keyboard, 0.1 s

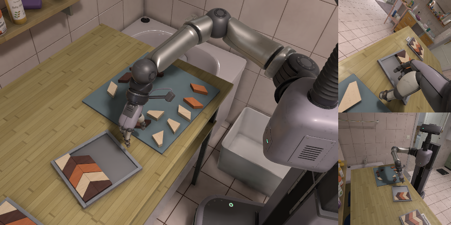R -41 749 563, 14 99 3, -54 10 -83, 41, tips 13 3 105, 12 75 106, 5 37 62, -9 34 56. Base. Camera 1618, 6 75 66, 100 -8 0

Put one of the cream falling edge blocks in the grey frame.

> d7 f1 w2 k1 q7 j1 x1
